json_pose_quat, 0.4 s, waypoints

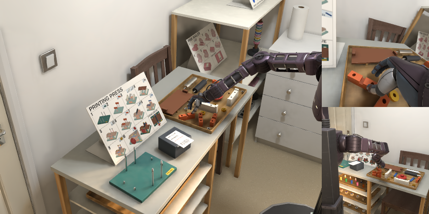R 657 -277 57, 36 22 -91, 52 -86 0, 28, tips 13 20 104, 20 60 105, 5 61 105, -8 34 55, -18 33 50. Base. Camera 526 1367 1153, 15 -82 -55, -98 -18 0
{"arm": {"position": [0.657, -0.277, 0.057], "rotation": [0.058, -0.941, -0.261, -0.207], "gripper": 0.028, "thumb": [0.013, 0.020, 0.104], "index": [0.020, 0.060, 0.105], "middle": [0.005, 0.061, 0.105], "ring": [-0.008, 0.034, 0.055], "little": [-0.018, 0.033, 0.050]}, "base": [0.000, 0.000, 0.000]}

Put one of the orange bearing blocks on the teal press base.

{"arm": {"position": [0.656, -0.277, 0.047], "gripper": 0.031, "thumb": [0.013, 0.017, 0.104], "index": [0.020, 0.061, 0.105]}}
